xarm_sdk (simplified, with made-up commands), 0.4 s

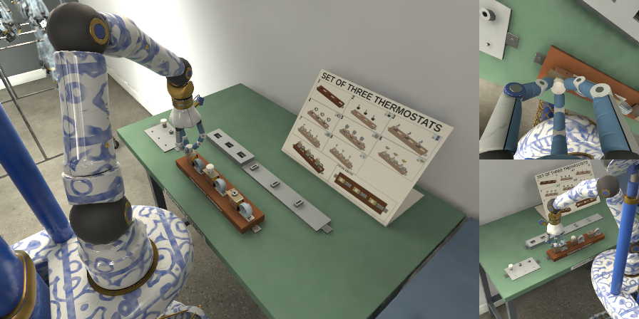R 336 301 939, 0 0 -100, 14 -99 0, 18, tips 0 -18 147, 14 9 146, -14 9 146. Base. Camera 124 -490 1559, 34 68 -65, 89 -46 -2
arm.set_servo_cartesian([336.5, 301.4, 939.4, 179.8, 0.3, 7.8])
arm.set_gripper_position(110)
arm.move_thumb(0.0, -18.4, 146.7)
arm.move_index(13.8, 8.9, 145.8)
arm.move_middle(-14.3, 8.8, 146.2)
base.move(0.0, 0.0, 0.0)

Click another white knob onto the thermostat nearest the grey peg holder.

arm.set_servo_cartesian([335.6, 301.3, 935.6, 179.8, 0.3, 10.3])
arm.set_gripper_position(74)
arm.move_thumb(0.0, -17.4, 146.2)
arm.move_index(12.8, 8.0, 145.3)
arm.move_middle(-12.8, 7.7, 145.9)
base.move(0.0, -0.1, 0.0)
